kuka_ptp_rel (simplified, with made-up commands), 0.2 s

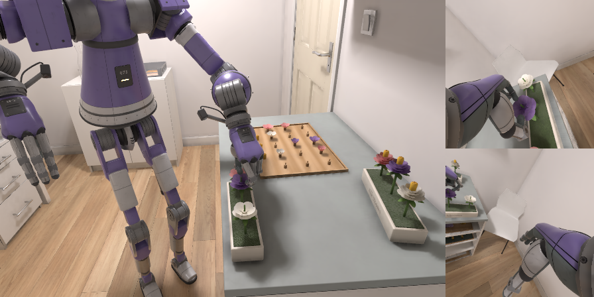R joints 2 95 -2 136 49 -54 62, 379 -302 273, 0 0 -100, 100 0 0, 96, tips 15 -12 123, 21 106 124, 4 106 125, -13 107 122. L joints 51 23 -44 89 26 -67 24, 548 82 133, 1 0 -100, -95 30 0, 21, tips 16 -22 106, 17 -72 107, 7 -44 68, -10 -41 60. Torso joints 507. Base. Camera 994 -301 542, -72 52 -47, 61 79 -6

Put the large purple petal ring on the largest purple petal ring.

L: PTP_REL {A1 -0.19, A2 -0.10, A3 -0.07, A4 -0.39, A5 -0.17, A6 0.47, A7 -0.06}
L: GRIP(5.7)
